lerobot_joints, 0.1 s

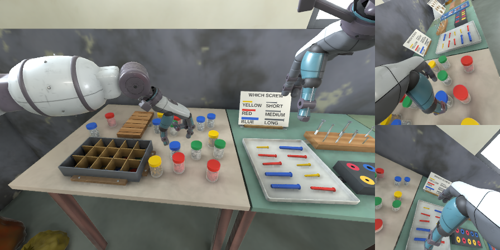R joints 138 47 -73 121 75 -97 70, 670 -116 306, 0 0 -100, 100 0 0, 119, tips 21 -14 152, 30 130 154, 6 130 155. L joints -46 113 85 121 89 -55 11, 668 206 110, -2 0 -100, -71 70 2, 46, tips 22 -12 154, 22 -103 154, 8 -55 92. Torso joints 288. Camera 260 29 457, 79 27 -55, 32 -95 0
{"right_j1.pos": 138.4, "right_j2.pos": 47.1, "right_j3.pos": -72.9, "right_j4.pos": 120.7, "right_j5.pos": 75.3, "right_j6.pos": -97.3, "right_j7.pos": 70.3, "right_grip.pos": 100, "right_thumb_x.pos": 21.3, "right_thumb_y.pos": -13.6, "right_thumb_z.pos": 151.9, "right_index_x.pos": 29.9, "right_index_y.pos": 129.6, "right_index_z.pos": 153.6, "right_middle_x.pos": 5.8, "right_middle_y.pos": 130.2, "right_middle_z.pos": 154.5, "left_j1.pos": -45.6, "left_j2.pos": 113.2, "left_j3.pos": 85.1, "left_j4.pos": 120.8, "left_j5.pos": 88.8, "left_j6.pos": -55.3, "left_j7.pos": 11.1, "left_grip.pos": 39, "left_thumb_x.pos": 22.0, "left_thumb_y.pos": -11.9, "left_thumb_z.pos": 153.5, "left_index_x.pos": 21.5, "left_index_y.pos": -102.6, "left_index_z.pos": 154.3, "left_middle_x.pos": 8.5, "left_middle_y.pos": -54.7, "left_middle_z.pos": 92.5, "t1.pos": 287.7}

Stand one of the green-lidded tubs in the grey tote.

{"right_j1.pos": 138.5, "right_j2.pos": 47.1, "right_j3.pos": -72.8, "right_j4.pos": 120.7, "right_j5.pos": 75.4, "right_j6.pos": -97.3, "right_j7.pos": 70.2, "right_grip.pos": 100, "right_thumb_x.pos": 21.2, "right_thumb_y.pos": -13.5, "right_thumb_z.pos": 151.9, "right_index_x.pos": 30.0, "right_index_y.pos": 129.5, "right_index_z.pos": 153.6, "right_middle_x.pos": 5.7, "right_middle_y.pos": 130.2, "right_middle_z.pos": 154.5, "left_j1.pos": -45.8, "left_j2.pos": 118.9, "left_j3.pos": 84.5, "left_j4.pos": 121.5, "left_j5.pos": 77.4, "left_j6.pos": -56.3, "left_j7.pos": 29.7, "left_grip.pos": 29, "left_thumb_x.pos": 22.0, "left_thumb_y.pos": -22.9, "left_thumb_z.pos": 152.5, "left_index_x.pos": 22.5, "left_index_y.pos": -91.6, "left_index_z.pos": 154.3, "left_middle_x.pos": 8.5, "left_middle_y.pos": -54.7, "left_middle_z.pos": 90.5, "t1.pos": 286.7}
